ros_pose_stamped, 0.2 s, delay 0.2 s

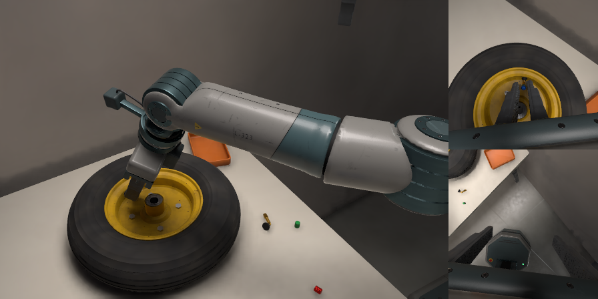R 629 -99 331, 0 0 -100, 0 -100 0, 128. L 938 281 85, 41 -10 -91, 7 -99 15, 17. Camera 616 775 654, 22 -73 -64, -95 -30 1
right_pose: {position: {x: 0.6287, y: -0.0992, z: 0.3308}, orientation: {x: 1.000, y: -0.001, z: -0.001, w: 0.001}}
right_gripper: {position: 0.1280}
left_pose: {position: {x: 0.9384, y: 0.2811, z: 0.0854}, orientation: {x: 0.975, y: 0.051, z: 0.207, w: 0.065}}
left_gripper: {position: 0.0174}

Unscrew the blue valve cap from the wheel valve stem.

right_pose: {position: {x: 0.6290, y: -0.0997, z: 0.3306}, orientation: {x: 1.000, y: -0.001, z: -0.001, w: 0.000}}
left_pose: {position: {x: 0.9387, y: 0.2808, z: 0.0858}, orientation: {x: 0.976, y: 0.042, z: 0.206, w: 0.063}}
left_gripper: {position: 0.0072}
